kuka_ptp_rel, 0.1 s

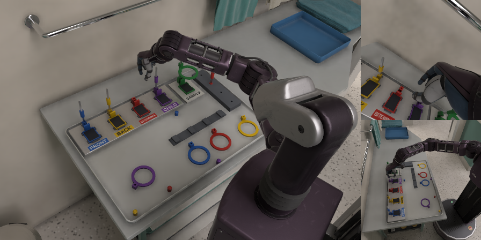R joints 65 55 -58 83 55 -67 46, 610 -322 936, 4 14 -99, 95 -31 0, 10, tips 12 23 104, 13 55 105, 5 36 62, -8 33 56, -18 33 50. Torso joints 635. Base. Camera 49 306 1684, 35 -55 -76, -80 -60 7

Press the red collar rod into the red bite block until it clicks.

PTP_REL {A1 -1.17, A2 2.89, A3 0.84, A4 -0.57, A5 2.44, A6 1.50, A7 -3.54}
GRIP(10.3)
